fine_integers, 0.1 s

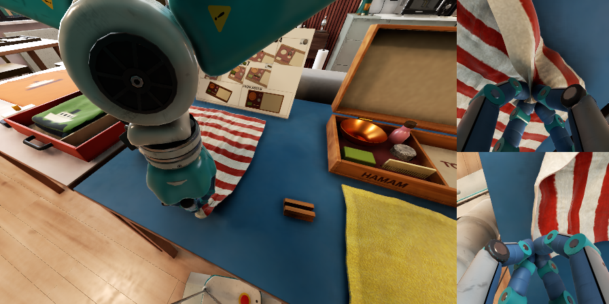R 269 87 77, 0 1 -100, 41 -91 -1, 0, tips 0 -4 122, 9 0 119, 0 6 125, -4 0 127. L 423 225 82, 0 1 -100, -89 46 0, 0, tips 0 8 122, 11 0 123, 0 -5 125, -12 0 120. Base. Head 8 45. Camera 157 11 321, 70 10 -71, 14 -99 0
26861,8719,7669,-30632,-6511,-5,0,0,-418,12191,929,0,11902,0,639,12494,-380,0,12697,42302,22459,8201,-16329,26779,79,0,0,778,12208,1053,0,12271,0,-450,12526,-1173,0,11972,0,0,0,1403,7841

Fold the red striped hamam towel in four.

26819,8809,9245,-30418,-7443,13,0,0,2582,9323,-2444,0,8615,0,-3655,7204,4778,0,6748,40698,25045,10564,-19393,24712,-30,0,0,-2335,9406,-3162,0,7751,0,3744,7157,2320,0,8675,3,0,0,1401,7841
